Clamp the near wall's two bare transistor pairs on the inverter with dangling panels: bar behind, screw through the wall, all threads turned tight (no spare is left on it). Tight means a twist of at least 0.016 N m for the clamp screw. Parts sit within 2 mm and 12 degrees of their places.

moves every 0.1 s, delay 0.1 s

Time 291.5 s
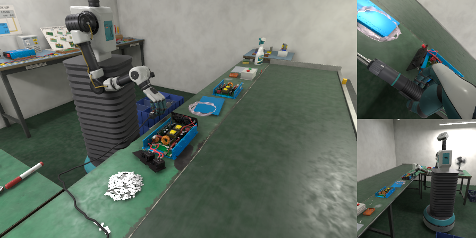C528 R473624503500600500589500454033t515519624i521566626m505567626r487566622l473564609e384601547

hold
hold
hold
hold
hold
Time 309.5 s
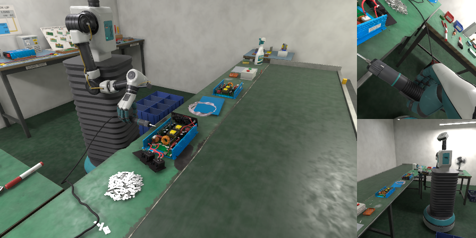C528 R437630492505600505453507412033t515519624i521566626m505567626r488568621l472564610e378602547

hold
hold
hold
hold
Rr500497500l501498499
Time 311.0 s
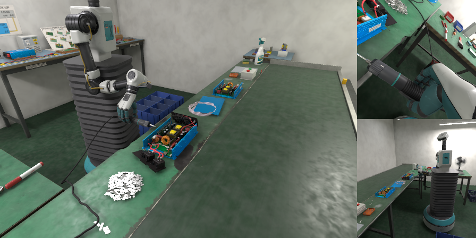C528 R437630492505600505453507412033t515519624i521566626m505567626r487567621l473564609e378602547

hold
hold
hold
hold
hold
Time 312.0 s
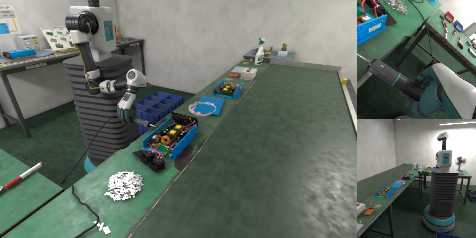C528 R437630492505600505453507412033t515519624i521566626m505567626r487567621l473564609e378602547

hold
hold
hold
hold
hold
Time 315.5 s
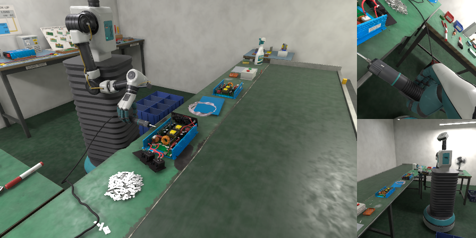C528 R437630492505600505453507412033t516519624i521566626m505567626r488567621l473564609e378602547

hold
hold
hold
hold
hold
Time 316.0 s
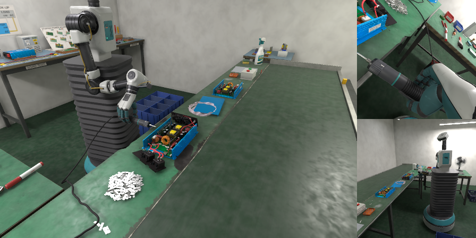C528 R437630492505600505453507412033t516519624i521566626m505567626r488567621l473564609e378602547

hold
hold
hold
hold
hold
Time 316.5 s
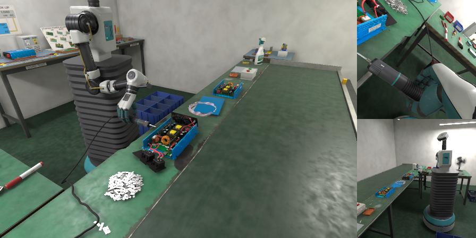C528 R437630492505600505453507412033t516519624i521566626m505567626r488567621l473564609e378602547

hold
hold
hold
hold
hold
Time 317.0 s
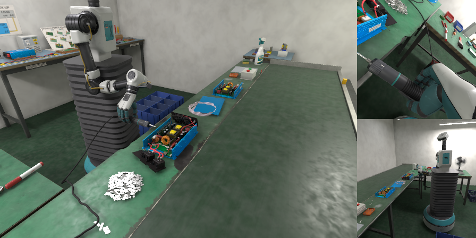C528 R437630492505600505453507412033t516519624i521566626m505567626r488567621l473564609e378602547

hold
hold
hold
Rt500531491m499493498
hold
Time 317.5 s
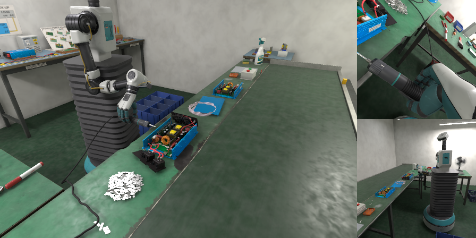C528 R437630492505600505453507412033t516519624i521566626m505567626r488567621l473564609e378602547

hold
hold
hold
hold
hold
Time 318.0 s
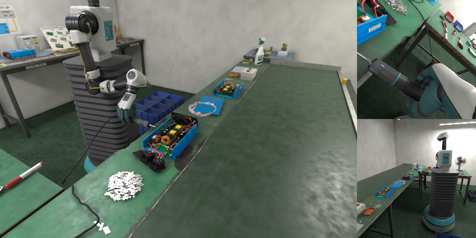C528 R437630492505600505453507412033t515519624i520566626m503567626r488567621l473564609e378602547

hold
hold
hold
hold
hold
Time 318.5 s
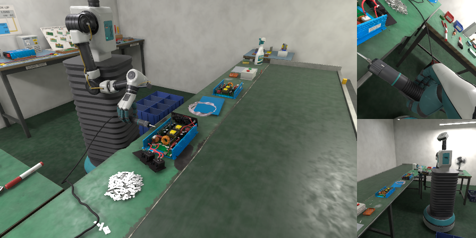C528 R437630492505600505453507412033t515519624i520566626m503567626r488567621l473564609e378602547

hold
hold
hold
hold
hold
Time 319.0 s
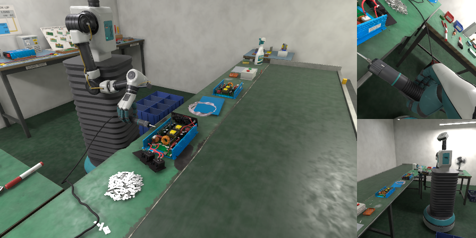C528 R437630492505600505453507412033t515519624i520566626m503567626r488567621l473564609e378602547

hold
Rt499531491m501492497r500497500
hold
hold
Rr500496499
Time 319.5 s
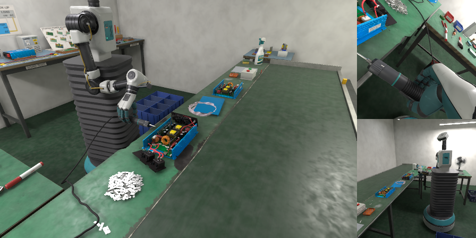C528 R437630492505600505453507412033t515519624i520566626m504567626r488567622l473564609e378602547

hold
hold
hold
hold
hold
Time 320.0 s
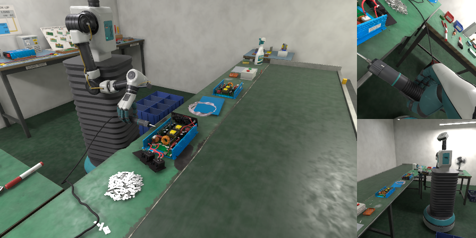C528 R437630492505600505453507412033t515519624i520566626m504567626r487567622l472564609e378602547

hold
hold
hold
hold
hold
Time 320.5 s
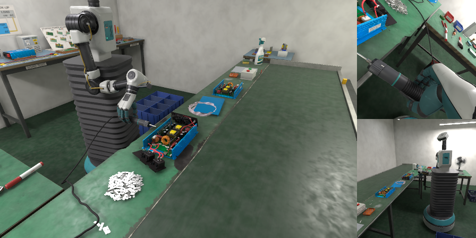C528 R437630492505600505453507412033t515519624i520566626m504567626r487567622l472564609e378602547

hold
hold
hold
hold
hold
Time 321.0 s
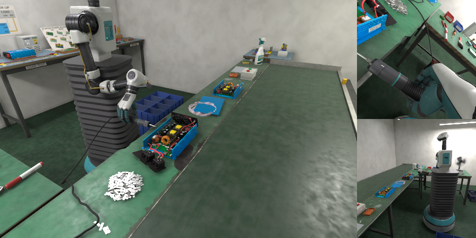C528 R437630492505600505453507412033t515519624i520566626m504567626r487567622l472564609e378602547

hold
hold
hold
hold
hold
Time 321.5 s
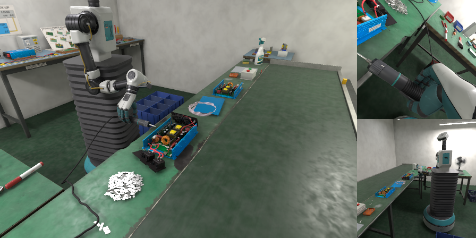C528 R437630492505600505453507412033t515519624i520566626m504567626r487567622l472564609e378602547

hold
hold
hold
hold
hold
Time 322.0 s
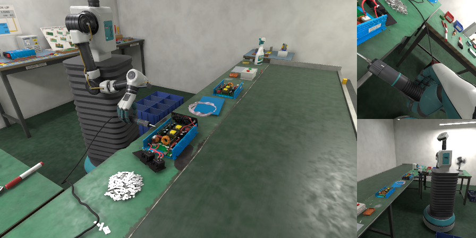C528 R437630492505600505453507412033t515519624i520566626m504567626r487567622l472564609e378602547

hold
hold
hold
hold
hold
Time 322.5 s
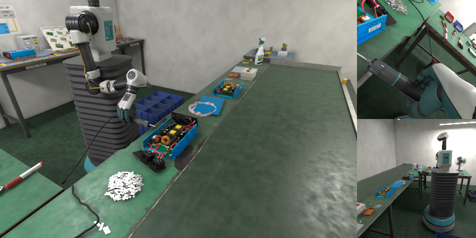C528 R437630492505600505453507412033t515519624i520566626m504567626r487567622l472564609e378602547

hold
hold
hold
hold
hold
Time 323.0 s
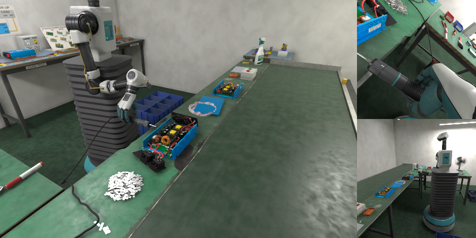C528 R437630492505600505453507412033t515519624i520566626m504567626r487567622l472564609e378602547

hold
hold
hold
hold
hold
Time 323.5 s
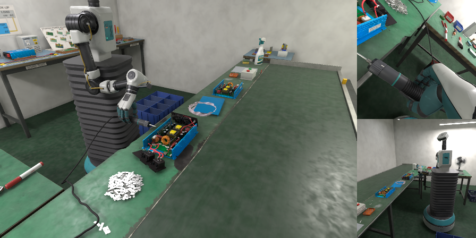C528 R437630492505600505453507412033t515519624i520566626m504567626r487567622l472564609e378602547

hold
hold
hold
hold
hold
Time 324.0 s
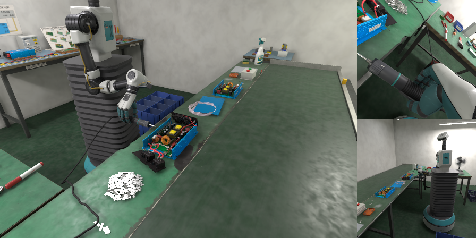C528 R437630492505600505453507412033t515519624i520566626m504567626r487567622l472564609e378602547

hold
R501497499i500486496r500495499l500497499
R503498497501500501500
R505498495501500502500
R505499495
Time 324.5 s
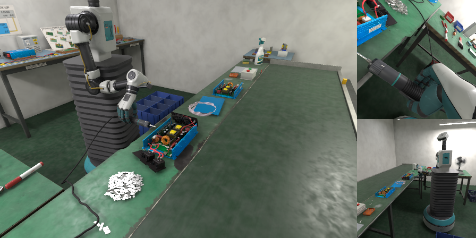C528 R438630491505600505453507412033t515519624i521566626m504567626r487567622l472564609e378602546

R505499497
R504498498
R504497499
R504497499
R503497499
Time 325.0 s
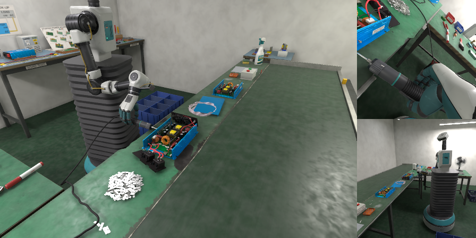C528 R440631489503600506453507412033t515519624i521567626m504567626r487567622l472564609e381601544

R502497499
R501497500
R501497500
hold
hold
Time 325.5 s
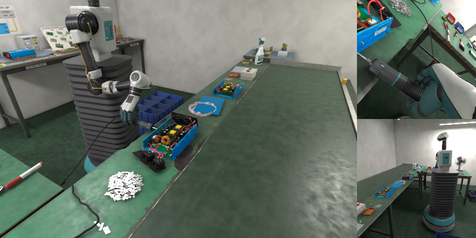C528 R441631489503600506453507412033t515519624i521567626m504567626r487567622l472564609e382601544

hold
hold
hold
hold
hold
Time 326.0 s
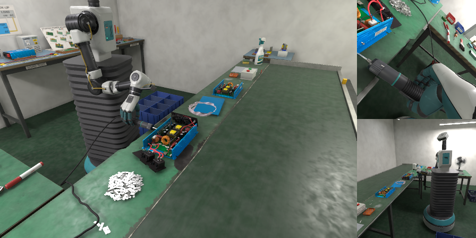C528 R442631488503600506453507412033t515519624i521567626m504567626r487567622l472564609e382601543

hold
hold
hold
hold
hold
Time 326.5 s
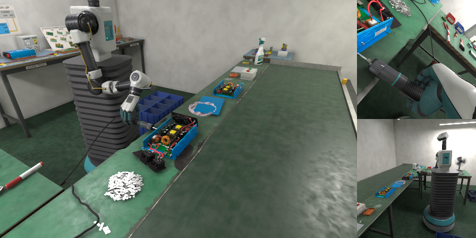C528 R442631488503600506453507412033t515519624i521567626m504567626r487567622l472564609e382601543

hold
hold
hold
hold
hold
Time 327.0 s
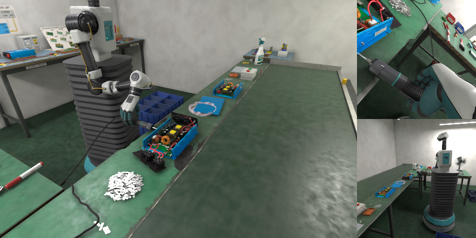C528 R442631488503600506453507412033t515519624i521567626m504567626r487567622l472564609e382601543

hold
hold
hold
hold
hold
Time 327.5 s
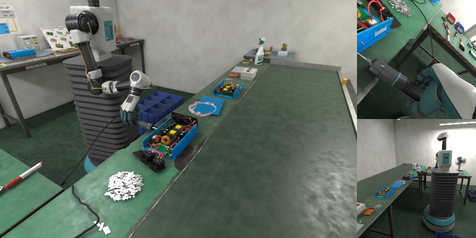C528 R442631488503600506453507412033t515519624i521567626m504567626r487567622l472564609e382601543

hold
hold
hold
hold
hold
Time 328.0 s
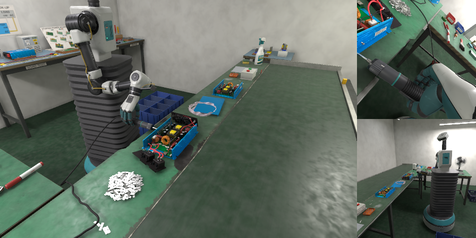C528 R442631488503600506453507412033t515519624i521567626m504567626r487567622l472564609e382601543

hold
hold
hold
hold
Rr501494498l501498500
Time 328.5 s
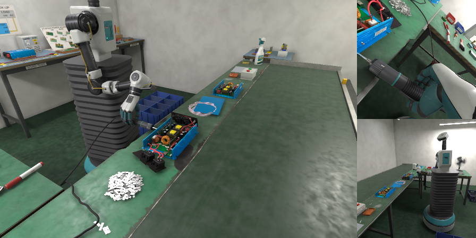C528 R442631488503600506453507412033t515519624i521567626m504567626r487567622l472564609e382601543

hold
hold
hold
hold
hold
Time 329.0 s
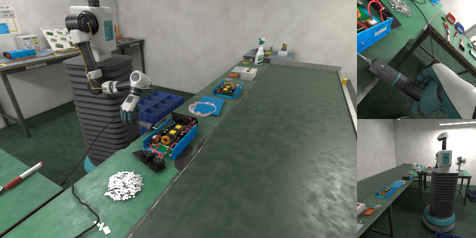C528 R442631488503600506453507412033t515519624i521566626m504567626r488567622l473564609e382601543

hold
hold
hold
hold
hold
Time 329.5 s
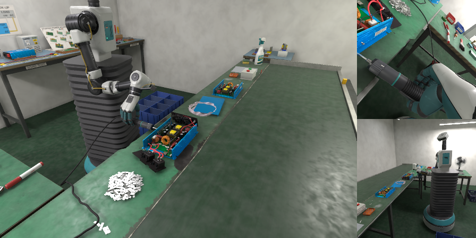C528 R442631488503600506453507412033t515519624i521566626m504567626r488567622l473564609e382601543

hold
hold
hold
hold
hold
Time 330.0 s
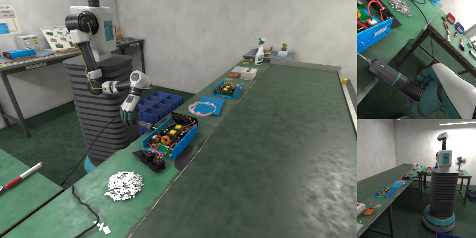C528 R442631488503600506453507412033t515519624i521566626m504567626r488567622l473564609e382601543

hold
hold
hold
hold
hold
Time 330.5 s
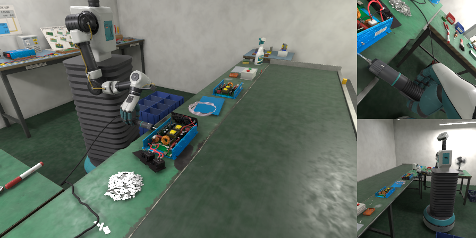C528 R442631488503600506453507412033t515519624i521566626m504567626r488567622l473564609e382601543

hold
hold
hold
hold
hold
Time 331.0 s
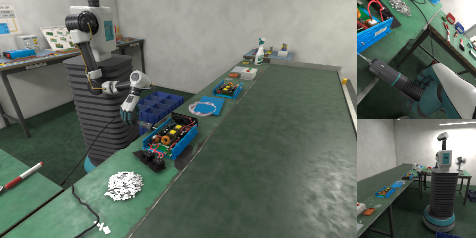C528 R442631488503600506453507412033t515519624i521566626m504567626r488567622l473564609e382601543

hold
hold
hold
hold
hold
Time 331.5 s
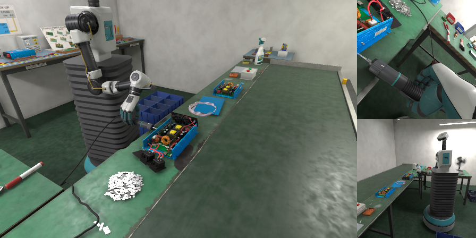C528 R442631488503600506453507412033t515519624i521566626m504567626r488567622l473564609e382601543

hold
hold
hold
hold
hold
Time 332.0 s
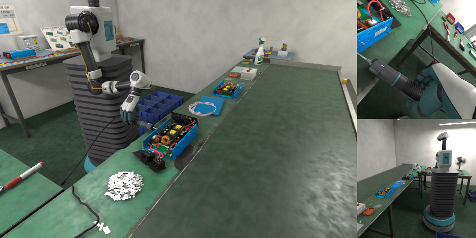C528 R442631488503600506453507412033t515519624i521566626m504567626r488567622l473564609e382601543

hold
hold
hold
hold
hold
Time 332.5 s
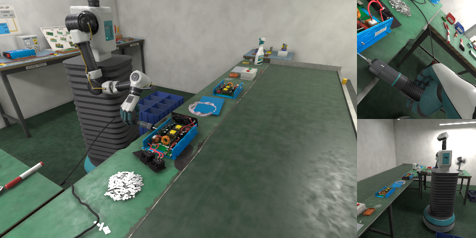C528 R442631488503600506453507412033t515519624i521566626m504567626r488567622l473564609e382601543

hold
hold
hold
hold
hold
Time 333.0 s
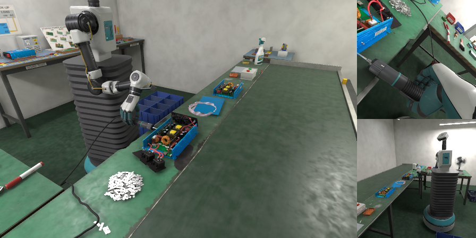C528 R442631488503600506453507412033t515519624i521566626m504567626r488567622l473564609e382601543

hold
hold
hold
hold
hold
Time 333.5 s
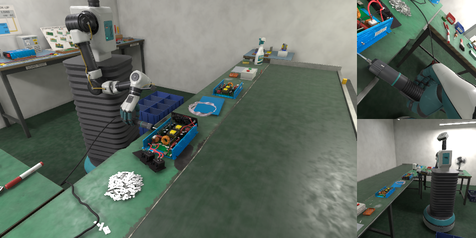C528 R442631488503600506453507412033t515519624i521566626m504567626r488567622l473564609e382601543

hold
hold
hold
hold
hold
